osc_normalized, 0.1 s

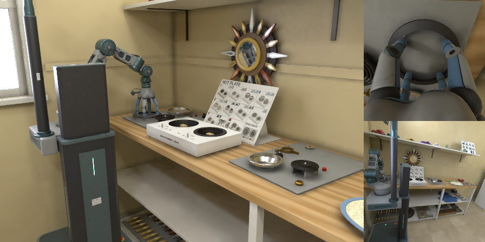R 171 -512 43, 0 0 -100, 72 -69 0, 115, tips 0 -69 165, 67 0 166, 0 66 166, -67 0 166. Base. Camera -1620 476 505, 79 -56 -25, -58 -82 -2

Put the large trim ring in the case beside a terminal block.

[0.000, 0.000, 0.046, 0.000, 0.000, 0.000, -1.00, 0.000, 0.000, 0.000, 0.019, 0.000, -0.022, 0.000, 0.013, -0.016, -0.019, 0.000, -0.019, 0.000, 0.000, 0.000]
